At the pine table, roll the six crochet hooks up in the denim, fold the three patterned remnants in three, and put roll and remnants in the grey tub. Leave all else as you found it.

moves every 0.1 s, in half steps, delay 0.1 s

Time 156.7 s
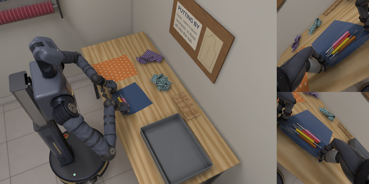C552 R472839467498600499582502558000t517542626i522552626m507549626r488547622l472549610e456801373 L451841513500600500407500463000t515464626i521452625m507452626r487453622l472451609e378800568

R500498500 L498490501
hold
hold
hold
hold
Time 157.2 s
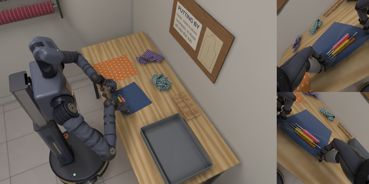C552 R472839467498600499582502558000t517542626i522552626m507549626r488547622l472549610e457801373 L450839513500600500407500464000t515464626i521452625m507452626r487453622l472451609e378800568

hold
hold
hold
hold
hold
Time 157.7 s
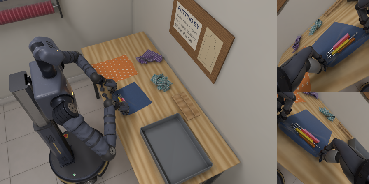C552 R472839467498600499582502558000t517542626i522552626m507549626r488547622l472549610e457801373 L450839513500600500407500464000t515464626i521452625m507452626r487453622l472451609e378800568

hold
hold
hold
hold
hold
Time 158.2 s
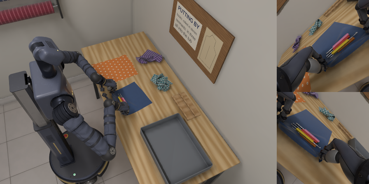C552 R472839467498600499582502558000t517542626i522552626m507549626r488547622l472549610e457801373 L450839513500600500407500464000t515464626i521452625m507452626r487453622l472451609e378800568

hold
hold
hold
hold
hold
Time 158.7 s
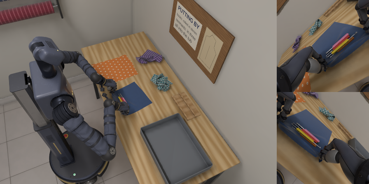C552 R472839467498600499582502558000t517542626i522552626m507549626r488547622l472549610e457801373 L450839513500600500407500464000t515464626i521452625m507452626r487453622l472451609e378800568

hold
hold
hold
hold
hold
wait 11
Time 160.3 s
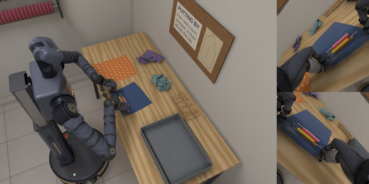C552 R472839467498600499582502558000t517542626i522552626m507549626r488547622l472549610e457801373 L450839513500600500407500464000t515464626i521452625m507452626r487453622l472451609e378800568

R503496501 L503496501
R508490503499500503500 L503494503499500503500
R515486505497500503500 L507492506498500505500
R518486508497500503500 L509490507497500508500
R519488509498498505500 L512490508497500508500
R521490509496498506500 L512492508497498508500e515488505
